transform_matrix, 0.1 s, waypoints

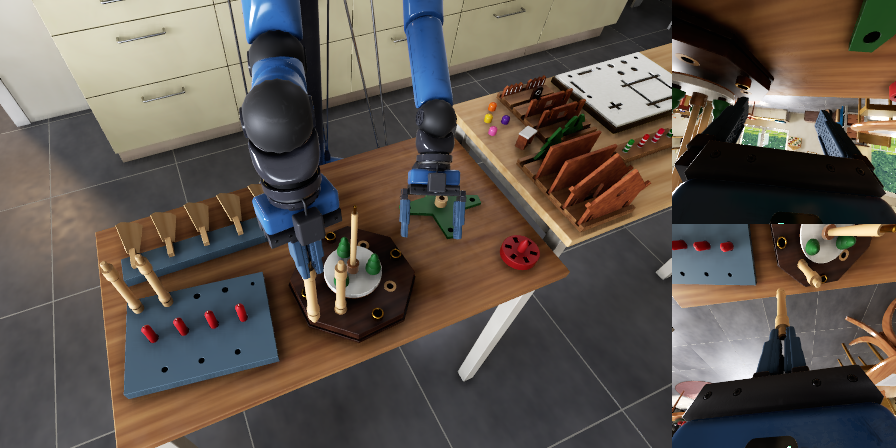R 494 -550 1000, 20 -8 -98, 36 93 0, 9. L 529 -252 805, 48 -60 -64, 77 63 -1, 94. Base. Camera 742 -764 1512, -41 45 -79, 74 67 -1
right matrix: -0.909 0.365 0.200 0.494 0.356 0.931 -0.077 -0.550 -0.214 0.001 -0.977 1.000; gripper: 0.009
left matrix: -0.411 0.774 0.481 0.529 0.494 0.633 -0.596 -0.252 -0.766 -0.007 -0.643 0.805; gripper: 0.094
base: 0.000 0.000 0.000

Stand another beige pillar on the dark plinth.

right matrix: -0.946 0.257 0.195 0.536 0.253 0.966 -0.049 -0.470 -0.201 0.003 -0.980 0.978; gripper: 0.000
left matrix: -0.417 0.770 0.483 0.529 0.497 0.638 -0.588 -0.252 -0.761 -0.005 -0.649 0.805
base: 0.000 -0.001 0.000
